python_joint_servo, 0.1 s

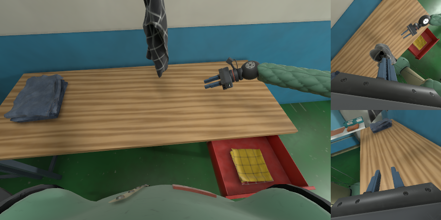R joints 73 66 -95 110 139 -37 -79, 688 -225 1047, 7 87 -50, 100 -9 0, 30. L joints 126 36 -99 104 117 -81 13, 710 41 1512, 15 -21 -97, -82 -58 0, 2. Torso joints 836. Base. Head 0 54. Camera 137 -1 1584, 57 0 -82, 0 -100 0
right.servo_j([1.272, 1.160, -1.657, 1.928, 2.419, -0.652, -1.378])
right.gripper.move(0.030)
left.servo_j([2.201, 0.629, -1.722, 1.818, 2.049, -1.409, 0.223])
left.gripper.move(0.002)
torso.move(0.836)
base.move(0.000, 0.000, 0.000)
head.move(-0.001, 0.949)

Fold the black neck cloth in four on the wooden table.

right.servo_j([1.271, 1.161, -1.657, 1.928, 2.420, -0.652, -1.380])
right.gripper.move(0.031)
left.servo_j([2.201, 0.627, -1.722, 1.817, 2.049, -1.410, 0.224])
left.gripper.move(0.000)
base.move(0.000, 0.000, 0.043)
head.move(-0.001, 0.948)
